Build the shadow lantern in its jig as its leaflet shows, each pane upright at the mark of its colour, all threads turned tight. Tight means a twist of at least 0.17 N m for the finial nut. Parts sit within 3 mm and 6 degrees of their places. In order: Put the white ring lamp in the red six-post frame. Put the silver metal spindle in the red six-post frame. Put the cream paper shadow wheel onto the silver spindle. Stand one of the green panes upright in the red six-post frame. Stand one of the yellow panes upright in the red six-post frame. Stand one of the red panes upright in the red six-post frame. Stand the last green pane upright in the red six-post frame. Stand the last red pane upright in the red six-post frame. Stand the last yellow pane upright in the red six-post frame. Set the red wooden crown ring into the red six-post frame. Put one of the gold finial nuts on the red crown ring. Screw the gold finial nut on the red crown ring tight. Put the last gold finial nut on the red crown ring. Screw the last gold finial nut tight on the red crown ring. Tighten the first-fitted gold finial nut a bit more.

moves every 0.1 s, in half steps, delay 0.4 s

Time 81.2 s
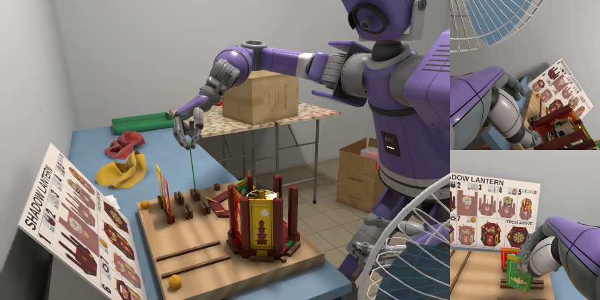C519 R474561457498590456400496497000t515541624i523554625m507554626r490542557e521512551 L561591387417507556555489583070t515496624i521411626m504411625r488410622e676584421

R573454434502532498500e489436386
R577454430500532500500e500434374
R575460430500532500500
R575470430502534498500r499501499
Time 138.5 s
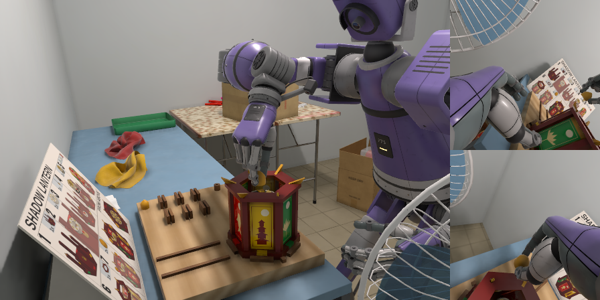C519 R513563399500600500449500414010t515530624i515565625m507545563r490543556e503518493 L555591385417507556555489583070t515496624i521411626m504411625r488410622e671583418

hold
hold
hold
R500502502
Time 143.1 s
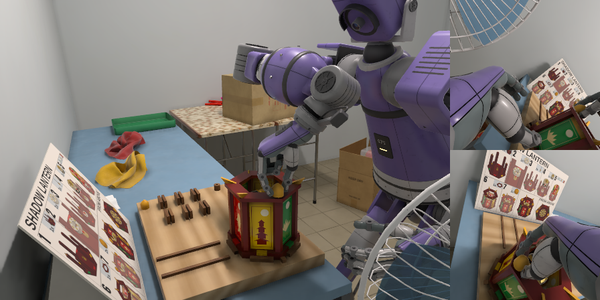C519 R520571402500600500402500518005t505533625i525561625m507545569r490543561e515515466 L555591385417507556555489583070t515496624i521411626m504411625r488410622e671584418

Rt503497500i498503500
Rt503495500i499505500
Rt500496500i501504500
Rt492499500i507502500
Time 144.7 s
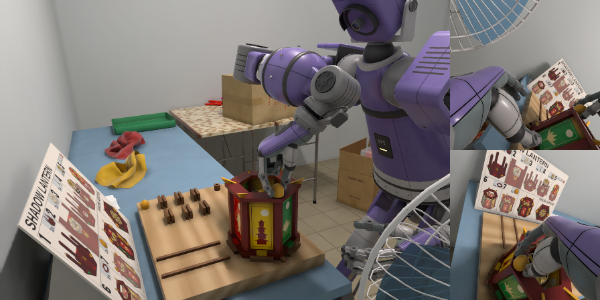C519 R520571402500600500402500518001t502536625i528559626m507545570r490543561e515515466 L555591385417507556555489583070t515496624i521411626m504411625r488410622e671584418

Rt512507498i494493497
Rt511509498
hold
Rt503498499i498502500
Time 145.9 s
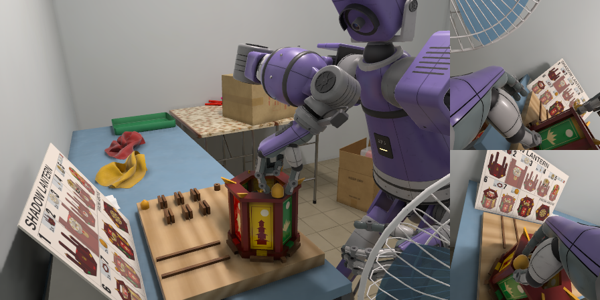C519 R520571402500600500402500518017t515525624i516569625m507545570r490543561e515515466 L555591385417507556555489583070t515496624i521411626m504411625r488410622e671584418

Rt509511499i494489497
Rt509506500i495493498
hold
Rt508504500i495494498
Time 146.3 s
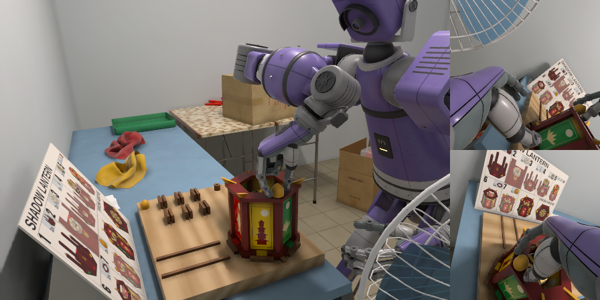C519 R520571402500600500402500518004t498533625i531560625m507545570r490543561e515515466 L555591385417507556555489583070t515496624i521411626m504411625r488410622e671584418

Rt509504499i494494498
Rt510504498i493495497
Rt511505498i493494497
Rt511507498i494493497
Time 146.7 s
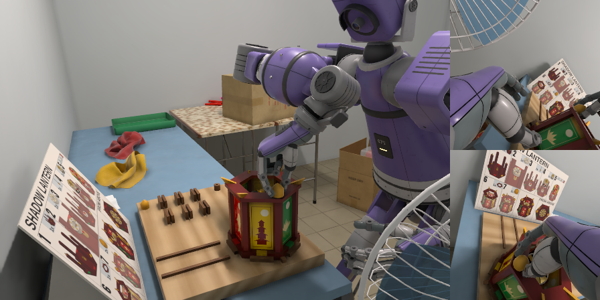C519 R520571402500600500402500518001t502536625i528559625m507545570r490543561e515515466 L555591385417507556555489583070t515496624i521411626m504411625r488410622e671584418

Rt510508497i495492497
Rt509509497
Rt505499500i498502500
Rt503497500i499504500
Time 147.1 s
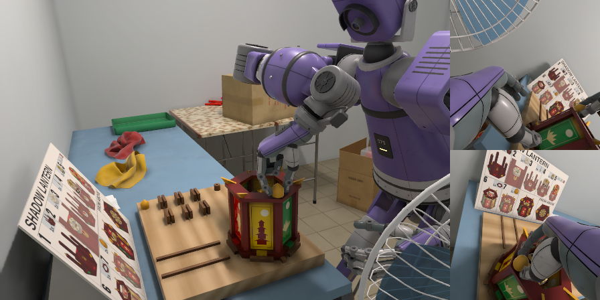C519 R520571402500600500402500518007t507531625i521562625m507545570r490543561e515515466 L555591385417507556555489583070t515496624i521411626m504411625r488410622e671584418

Rt502496500i499506500
Rt498497500i502504500
Rt491499500i508501500
Rt485504500i513496500
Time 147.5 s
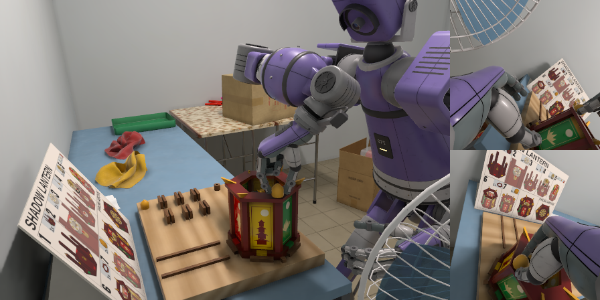C519 R520571402500600500402500518012t514528625i515565625m507545570r490543561e515515466 L555591385417507556555489583070t515496624i521411626m504411625r488410622e671584418

Rt485508500i514492500
Rt492509500i508492500
Rt501510499i500491499
Rt508511499i495490498
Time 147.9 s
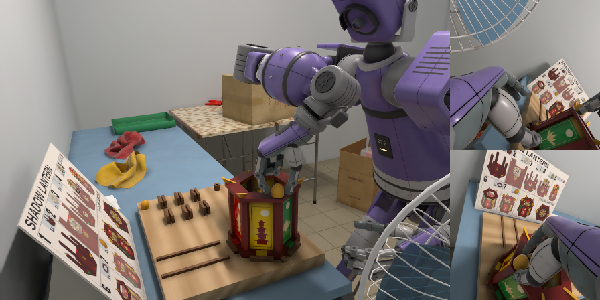C519 R520571402500600500402500518017t512525625i518569625m507545570r490543561e515515466 L555591385417507556555489583070t515496624i521411626m504411625r488410622e671584418

Rt508509499i494490497
Rt508504500i495494498
Rt508504500i495494498
Rt509503499i494495497
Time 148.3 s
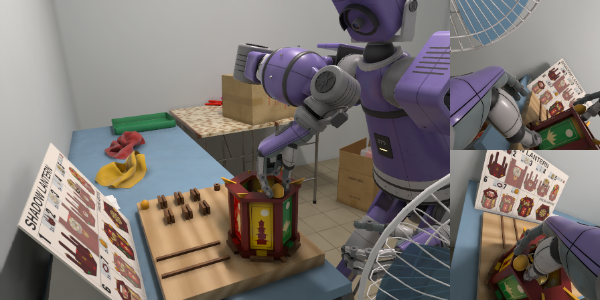C519 R520571402500600500402500518003t499534625i531560625m507545570r490543561e515515466 L555591385417507556555489583070t515496624i521411626m504411625r488410622e671584418

Rt510504498i494495497
Rt511505498i494494497
Rt511506498i494493498
Rt511508498i495493498
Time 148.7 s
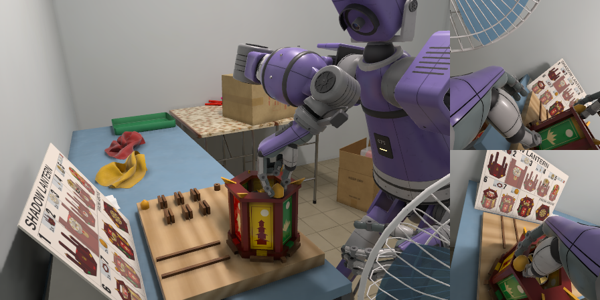C519 R520571402500600500402500518001t502536625i527559625m507545570r490543561e515515466 L555591385417507556555489583070t515496624i521411626m504411625r488410622e671584418

Rt510509497i496492497
hold
Rt504498500i498503500
Rt503495500i499506500
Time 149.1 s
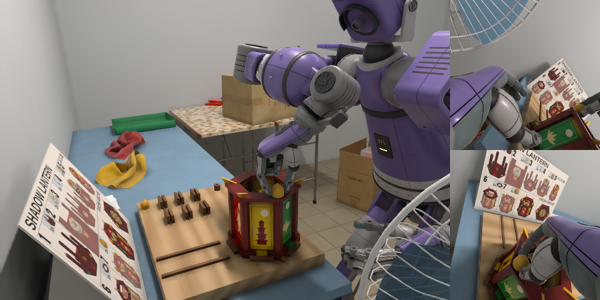C519 R520571402500600500402500518009t509530625i519563625m507545570r490543561e515515466 L555591385417507556555489583070t515496624i521411626m504411625r488410622e671584418

Rt501495500
Rt494498500i505503500
Rt487502500i512498500
Rt484507500i515493500
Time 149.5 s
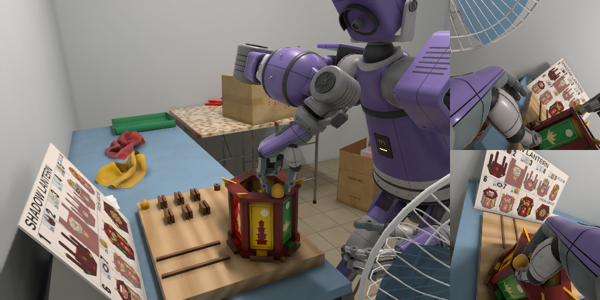C519 R520572403500600500402500518011t514529624i515564625m507545570r490543561e515515466 L555591385417507556555489583070t515496624i521411626m504411625r488410622e671584418

Rt489509500i511492500
Rt497509499i503492499
Rt505510499i496491498
Rt509510499i494490498
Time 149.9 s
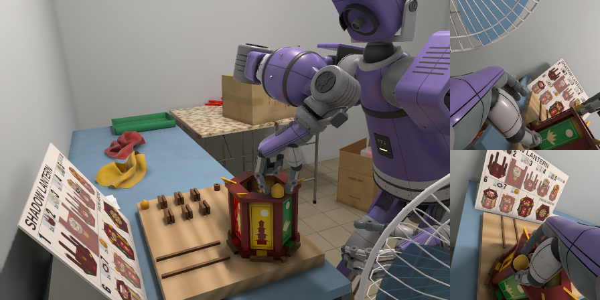C519 R520571402500600500402500518015t506526625i524568625m507545570r490543561e515515466 L555591385417507556555489583070t515496624i521411626m504411625r488410622e671584418

Rt508505500i495493498
Rt508504500
Rt509504499i495494497
Rt510504499i494495498
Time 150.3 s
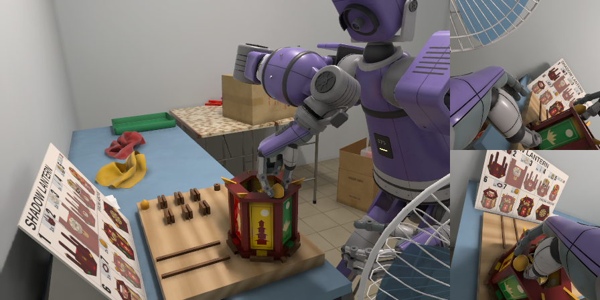C519 R520571402500600500402500518001t500536624i530559625m507545570r490543561e515515466 L555591385417507556555489583070t515496624i521411626m504411625r488410622e671584418

Rt510504498i493495497
Rt511505498i493494497
Rt511507498i494493497
Rt510508498i495492498
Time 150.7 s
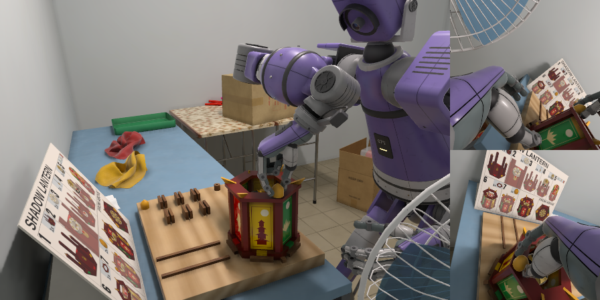C519 R520571402500600500402500518002t503535624i527559625m507545570r490543561e515515466 L555591385417507556555489583070t515496624i521411626m504411625r488410622e671584418

Rt509509497
Rt504499500i498502501
Rt502496500i499505500
Rt502495500i500505500
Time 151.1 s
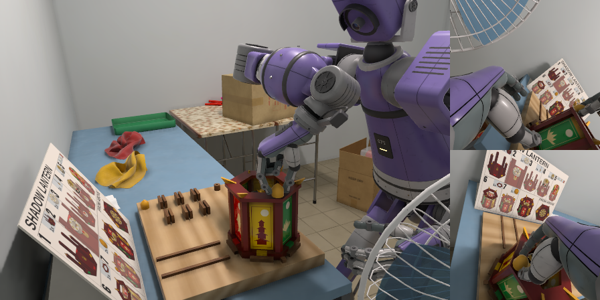C519 R520571402500600500402500518009t511530625i518563625m507545570r490543561e515515466 L555591385417507556555489583070t515496624i521411626m504411625r488410622e671584418

Rt497497500i503503500
Rt490500500i510500500
Rt484505500i514495500
Rt486508500i513493500
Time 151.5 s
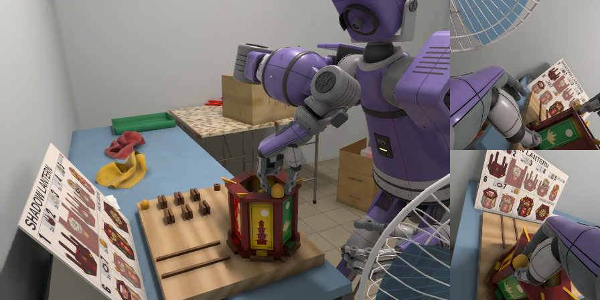C519 R520571402500600500402500518014t515527625i515567625m507545570r490543561e515515466 L555591385417507556555489583070t515496624i521411626m504411625r488410622e671584418

Rt493509499i506492499
Rt503510499i499491498
Rt508510499i494490497
Rt509506500
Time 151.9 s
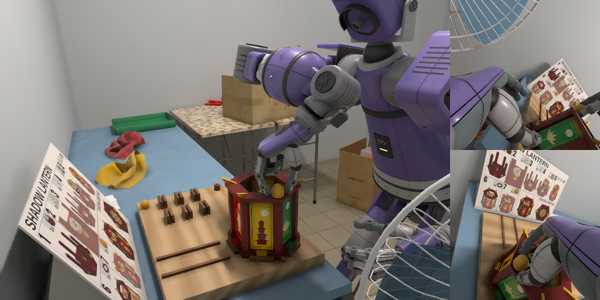C519 R520571402500600500402500518015t505526625i525567626m507545570r490543561e515515466 L555591385417507556555489583070t515496624i521411626m504411625r488410622e671584418

Rt508504500i495494498
Rt508504500i495494498
Rt509504499i495494498
Rt510504499i494494498
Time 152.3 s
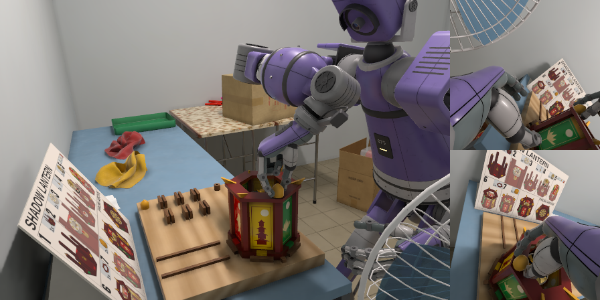C519 R520571402500600500402500518000t501537624i529558624m507545570r490543561e515515466 L555591385417507556555489583070t515496624i521411626m504411625r488410622e671584418

Rt511505498i493494497
Rt511506498i493494497
Rt511508497i495493497
Ri497492498
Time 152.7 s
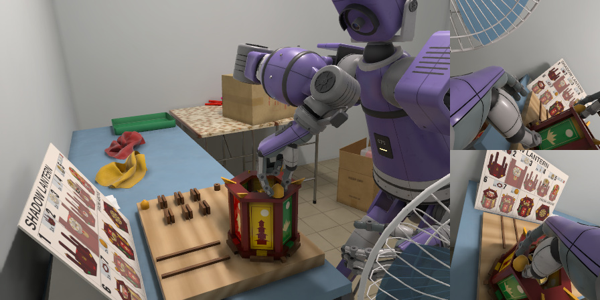C519 R520571402500600500402500518004t504534625i526560625m507545570r490543561e515515466 L555591385417507556555489583070t515496624i521411626m504411625r488410622e671584418

Rt505499500i497501500
Rt504497500i499503500
Rt503495500i499505500
Rt500496500i501504500
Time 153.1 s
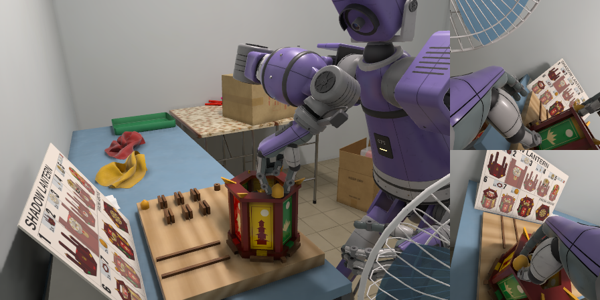C519 R520571402500600500402500518009t511530625i518563625m507545570r490543561e515515466 L555591385417507556555489583070t515496624i521411626m504411625r488410622e671584418

Rt492499500i507502500
Rt486504500i513497500
Rt484508500i514493500
Rt490509500i509492500
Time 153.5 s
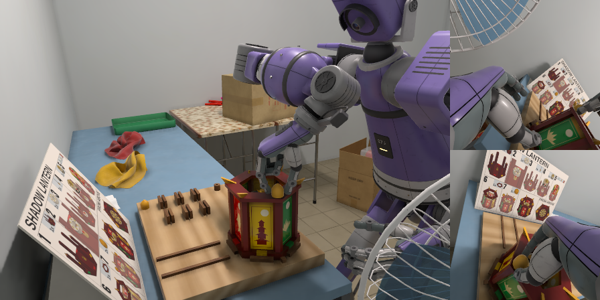C519 R520571402500600500402500518016t516526624i515568625m507545570r490543561e515515466 L555591385417507556555489583070t515496624i521411626m504411625r488410622e671584418

Rt499509500i501492499
Rt507510499i496490498
Rt509510499i494490497
Rt508505499i495493498
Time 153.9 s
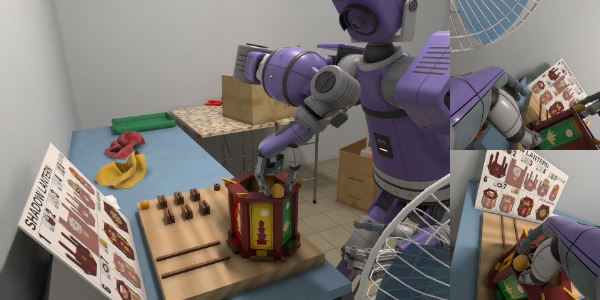C519 R520571402500600500402500518010t499529625i530564625m507545570r490543561e515515466 L555591385417507556555489583070t515496624i521411626m504411625r488410622e671584418

Rt508504500i495494498
Rt509504499
Rt510504499i494495498
Rt511505498i494495497
